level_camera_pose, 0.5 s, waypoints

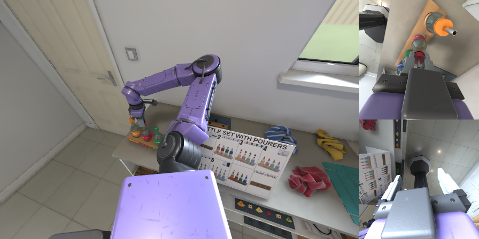R 438 270 -115, 0 100 0, 9 0 -100, 94. L -213 508 468, 0 100 0, -1 0 100, 25. Base. Head 85 46. Camera 703, 0 72 70, 100 0 0
R609567221500600500509500400094 L447627367500600500499500600025 B500500500 E500500

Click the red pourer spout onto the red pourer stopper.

R609568221 L447628367500600500499500600000 E499500
